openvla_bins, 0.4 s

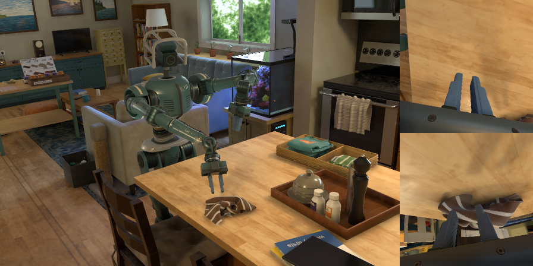R 74 242 1679, 14 91 -39, 99 -9 13, 30. L 182 -24 1988, -15 95 26, 62 30 -73, 15. Base. Camera 843, -5 -94 -33

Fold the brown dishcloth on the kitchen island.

130 140 122 126 119 127 69 128 128 128 128 128 128 34 128 128 128
